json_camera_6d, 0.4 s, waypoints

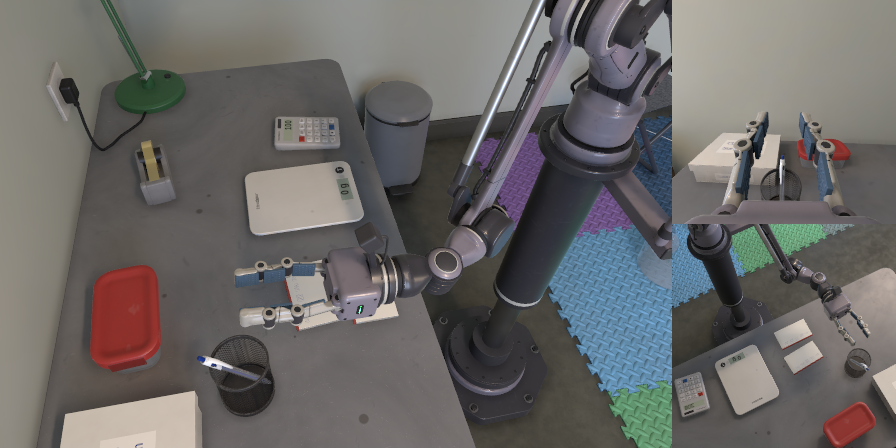R -97 84 594, -97 10 -24, -23 -73 64, 42. Camera 1490, 0 -65 -76
{"arm": {"position": [-0.097, 0.084, 0.594], "rotation": [0.112, -0.671, -0.732, -0.233, -0.734, 0.638], "gripper": 0.042}}

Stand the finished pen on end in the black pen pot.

{"arm": {"position": [-0.095, 0.081, 0.591], "rotation": [0.118, -0.672, -0.731, -0.232, -0.734, 0.638], "gripper": 0.042}}
